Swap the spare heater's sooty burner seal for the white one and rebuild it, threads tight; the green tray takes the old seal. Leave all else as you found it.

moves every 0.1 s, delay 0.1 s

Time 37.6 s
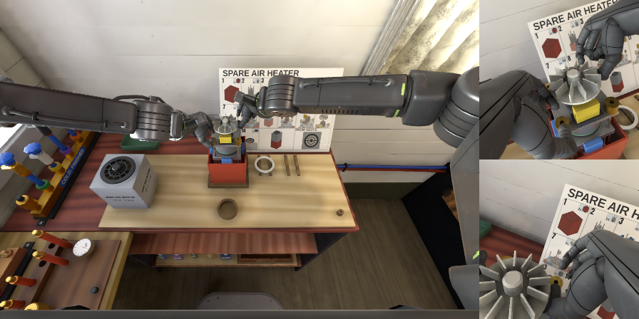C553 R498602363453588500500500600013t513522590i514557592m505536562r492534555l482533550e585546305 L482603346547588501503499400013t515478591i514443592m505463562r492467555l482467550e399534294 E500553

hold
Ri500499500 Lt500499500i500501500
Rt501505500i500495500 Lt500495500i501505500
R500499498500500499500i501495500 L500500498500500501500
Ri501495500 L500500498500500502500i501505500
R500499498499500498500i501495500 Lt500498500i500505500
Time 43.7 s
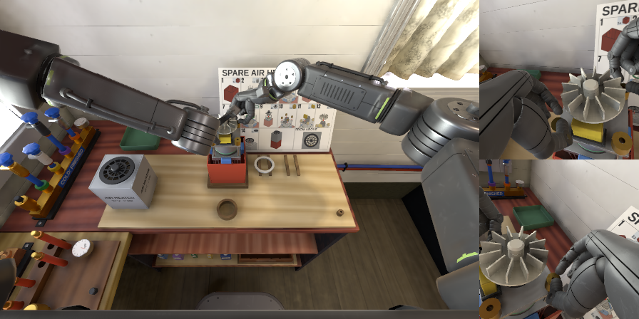C553 R498603363466591474441501581001t513530592i515549593m506537563r492534556l482533550e582560305 L482603346535590525560499420002t514471592i515450593m506463562r492466555l482467550e419526303 E500553

R498497495501558502500t501500499i500500499e504512497 L497498498501556500500e447519473
R498502499502547502500t502501499 L497504501501545500500t501499499i500500499
R500510502 L499512502
R501513502501501501500 L500514500501499499500
R501511501500473500500 L501510498501474499500e511516513
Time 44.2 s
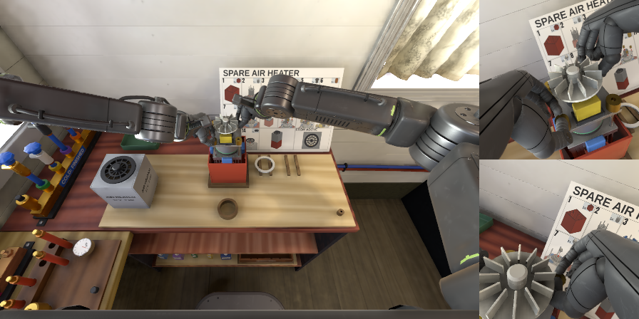C553 R498604363457590499498500600000t515530590i515549592m506537563r492534556l482533550e586561305 L483604346543590502504500400000t515470590i515451591m506463562r492466555l482467550e402533295 E500553

R501510501499454500500 L501509498500455499500e528514523
R501509503499445500500t499499501 L502508499500446499500e546505530
R500508504500442501500 L502508499499442500500t498502502e562493532
R499503503500450502500t498498502 L502503499500451500500i500500502e564480525
R499495502500467503500t497498502 L502495500500468501500e548470512
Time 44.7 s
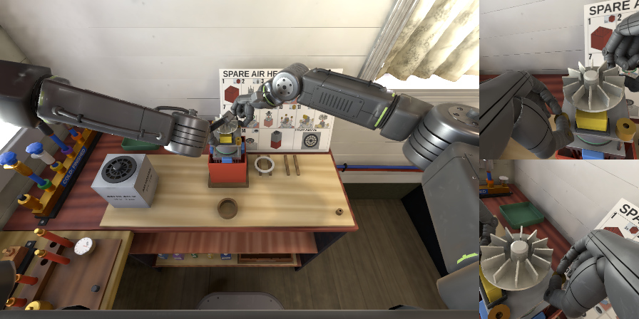C552 R498605364467591474440501580000t517531589i516549590m506537563r492534556l482533550e584562307 L482605348536590527561499421000t516469589i516451590m506463562r492466555l482467550e412535304 E500553

R500491501500493502500t496499502i499500503 L501491501500494501500t497502503i499500503e520472499
R501492500500522501500t496499502i500501503 L500492501500520501500e484483488
R501494497500543500500t497499501e526478492 L499493499500541500500e452506480
R499496493501554501500t500500499i500500499e522491491 L498495497501552500500t501499499i500500499e437524475
R498496493501559501500e510508494 L497497498501557499500
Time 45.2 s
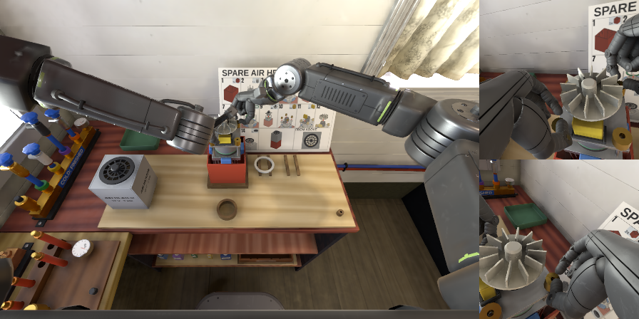C553 R498603363465591477448502585001t513529592i515549593m506537563r492534556l482533550e583560305 L482603346537590522553499415002t513471592i515451593m506463562r492466555l482467550e416527302 E500553

R497500497502553502500t502501499 L497502500502551499500
R499507501502537503500 L498510501502534499500
R500512502502510502500 L500514500501509499500
R501512501500480501500 L501511499500480500500
R502510501499457499500 L501509498500459500500e524515521
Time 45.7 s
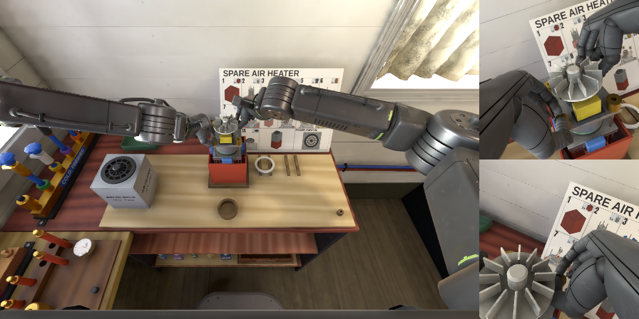C553 R498604363456590499495499600000t515530590i515549591m506537563r492534556l482533550e586564305 L482604347544590504507500400000t515470590i515451591m506463562r492466555l482467550e401534296 E500553

R502509503499446499500 L502508498500447500500e542508529
R501508504499442500500t498498502 L502508499500443500500t499501502e559496532
R500504503500447502500i499499503 L503505499500448500500e565481527
R500496502500463503500i499500504 L502497500500464500500i500500502e552472515
R500492501500487503500t496498503 L501492501500487500500t498501503e527471502
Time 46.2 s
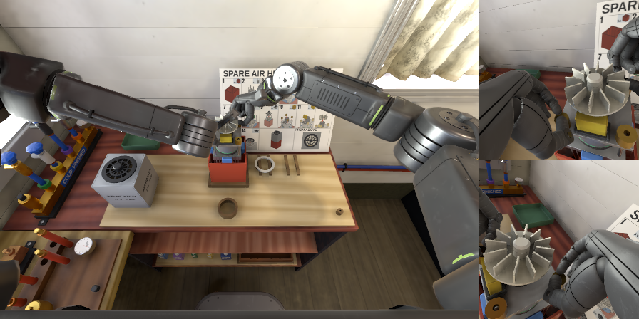C552 R498605364470591470432501573000t517530590i516548590m506537563r492534556l482533550e582564308 L482605348533590530568500427000t516469589i515451590m506463562r492466555l482467550e416534306 E500553

R501492500500517501500t495498502 L500492501500515500500i499500503
R501493498500539500500 L500493499500537500500t499501502i500500501e459501482
R500496494500553500500i500501500e524491491 L499495497501551500500t500500499e437521475
R498496493501559501500t501501500i500500499e512508493 L497496497501558500500i500500499e438524471
R497500496502556502500t502501499e499519497 L497500500502554500500i500500499e454516475
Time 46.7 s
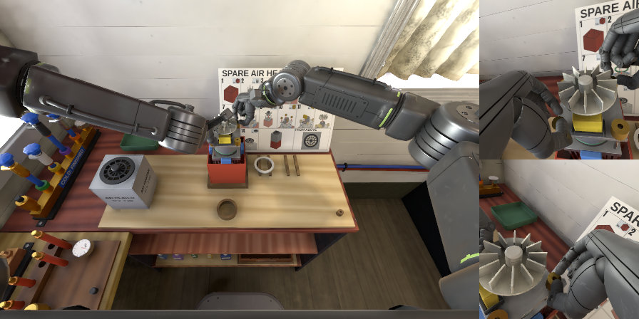C553 R498603362462591481459502591001t512529592i515549593m506537563r492534556l482533550e585560305 L483603346540590517542499409001t514470591i515451593m506463562r492466555l482467550e412529301 E500553

R499506501503540503500i500500499 L497508501502537499500
R500512502502514502500 L499514501501513499500
R501512501500482501500 L501512499500482500500
R501510501499458500500 L502509498500459500500t500500501e524514521
R501509503499444499500 L502508499500445500500e542514530
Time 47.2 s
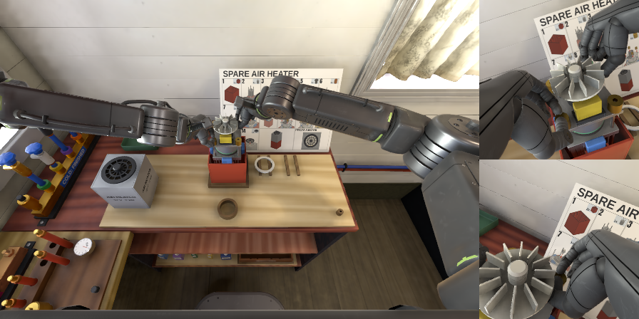C553 R498605363457590494486500599000t515531589i515549591m506537563r492534556l482533550e586566305 L482605347543590507516500401000t515470589i516451591m506463562r492466555l482467550e401535297 E500553

R501508504499440500500 L503508499500441500500e558502533
R500504504500447502500 L503504499500448500500e563482527
R499496502500464503500t498499502i499500503 L502496500500465500500t499500503i499500502e548475515
R500492501500490503500 L501492501500490500500t499501503e520478502
R501492500500520501500t497499502i499501503 L500492502501518500500i499500502e485486489
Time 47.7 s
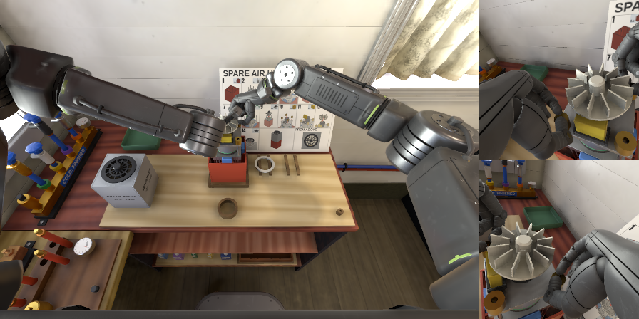C553 R498604363471590468427501568000t516530590i515548591m506537563r492534556l482533550e579566307 L482604347530590532573500431000t514469590i515451591m506463562r492466555l482467550e419532306 E500553

R500493497500542500500e526484492 L499493500501540500500e458498480
R499495493500556500500t499500500i500500499e522498491 L498495497501554500500t500500499i500500499e444508473
R498496493501562501500t500500499e508513494 L497497497500561500500i500500499e443514470
R498496497502554502500t501501499 L497498499501552500500
R499497502503536503500 L498498501502533499500e474509484
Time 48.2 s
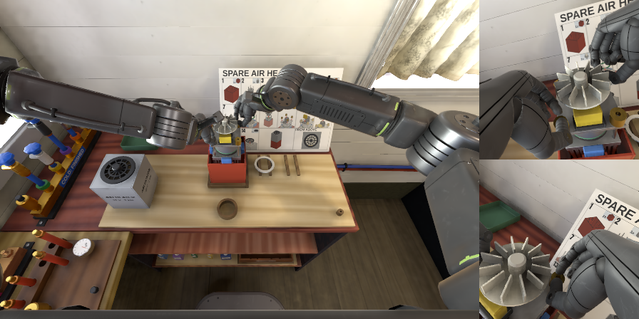C553 R498603362459591489479502598000t514530591i515549592m506537563r492534556l482533550e586564304 L483603346542590509523499403001t514470591i515451592m506463562r492466555l482467550e406531299 E500553

hold
hold
L501499498500502500500
R500499498t501500500
hold
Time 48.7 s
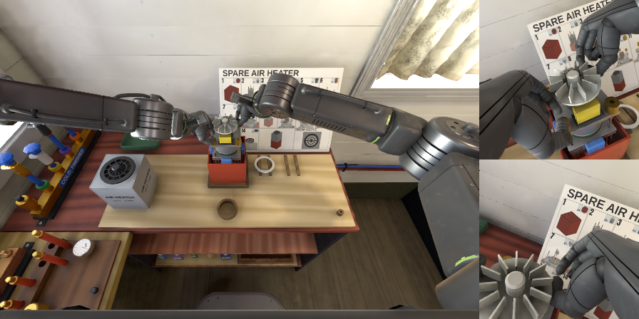C553 R498602363456590501501499600000t514530591i515549592m506537563r492534556l482533550e585567304 L482602346544590501502500400001t514470591i515451592m506463562r492466555l482467550e400533294 E500553

hold
R501507499499500500500 L501508499
R501514499499496500500 L501515499500496500500
R501515499498479499500 L501515498499479500500
R501510500499459499500 L501510498499460500500e523516521
R501509502499444499500t499499501 L502509498499445500500e541512530
